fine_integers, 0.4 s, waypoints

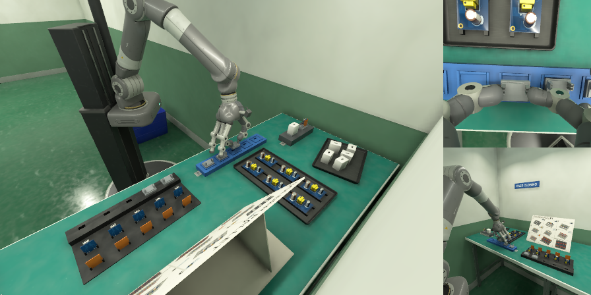R 583 -304 72, 15 -18 -97, -77 -64 0, 28, tips 0 -29 158, 30 100 173, 0 23 161, -30 100 174. Base. Camera 530 -987 564, 0 80 -61, 100 0 0
58295,-30351,7209,27337,-12915,3295,2808,0,-2884,15825,3035,9986,17331,0,2254,16058,-3034,9968,17383,0,0,0

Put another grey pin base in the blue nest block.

58398,-30348,6346,27339,-12891,3070,1318,0,-2476,15645,3034,9995,17324,0,1675,15837,-3034,10005,17315,-1,-1,0
